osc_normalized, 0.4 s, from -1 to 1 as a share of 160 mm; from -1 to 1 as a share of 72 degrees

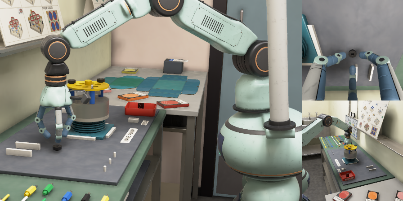R 541 326 59, 1 0 -100, 50 87 1, 38, tips 0 -27 147, 24 13 147, -23 13 146. Base. Camera 67 1431 465, 17 -95 -24, -98 -18 3

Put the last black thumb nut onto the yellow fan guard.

[0.000, 0.000, -0.118, 0.000, 0.000, 0.000, 0.46, 0.000, 0.000, 0.000, 0.000, 0.000, 0.000, 0.000, 0.000, 0.000, 0.000, 0.000, 0.000]
